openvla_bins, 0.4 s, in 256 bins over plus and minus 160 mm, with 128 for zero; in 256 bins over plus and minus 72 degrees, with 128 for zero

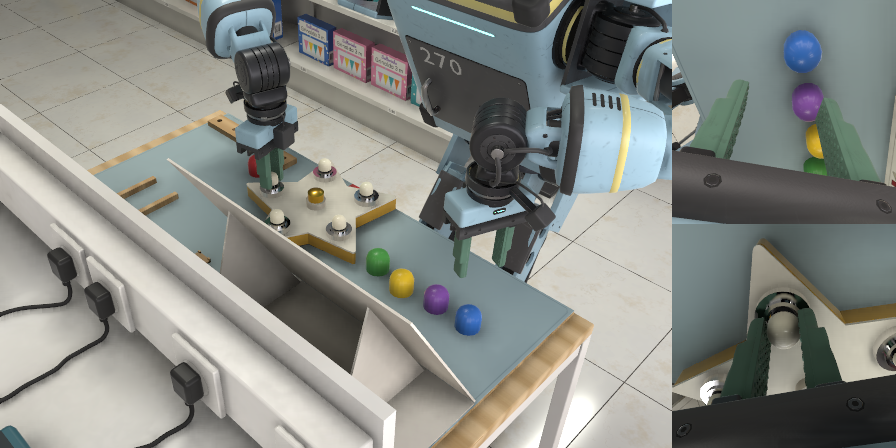R -112 -82 1290, 2 79 62, 55 -52 65, 22. L 202 53 1036, 0 78 62, -93 24 -29, 51. Base. Camera 809, -1 -78 -62

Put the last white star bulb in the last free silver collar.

128 127 127 128 113 116 86 128 128 128 128 128 128 119 128 128 128
